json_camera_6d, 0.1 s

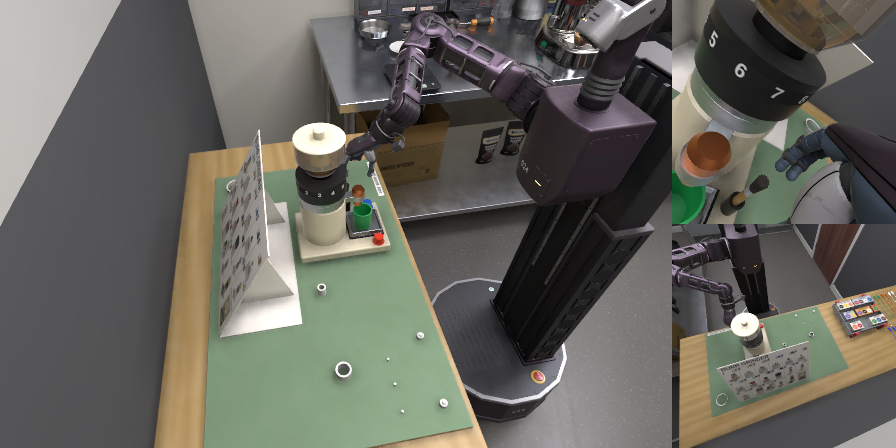R 57 -136 1075, -1 71 71, -100 -7 6, 49, tips 12 9 105, 20 70 106, 5 70 106, -8 34 56, -18 33 50. Base. Camera 1665, -2 -69 -73
{"arm": {"position": [0.057, -0.136, 1.075], "rotation": [-0.086, 0.703, -0.706, -0.996, -0.067, 0.056], "gripper": 0.049, "thumb": [0.012, 0.009, 0.105], "index": [0.020, 0.070, 0.106], "middle": [0.005, 0.070, 0.106], "ring": [-0.008, 0.034, 0.056], "little": [-0.018, 0.033, 0.050]}, "base": [0.000, 0.000, 0.000]}

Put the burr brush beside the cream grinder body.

{"arm": {"position": [0.095, -0.157, 1.049], "rotation": [-0.087, 0.703, -0.705, -0.996, -0.065, 0.058], "gripper": 0.050, "thumb": [0.012, 0.008, 0.105], "index": [0.020, 0.071, 0.106], "middle": [0.005, 0.071, 0.106], "ring": [-0.008, 0.034, 0.056], "little": [-0.018, 0.033, 0.050]}, "base": [0.000, 0.000, 0.000]}
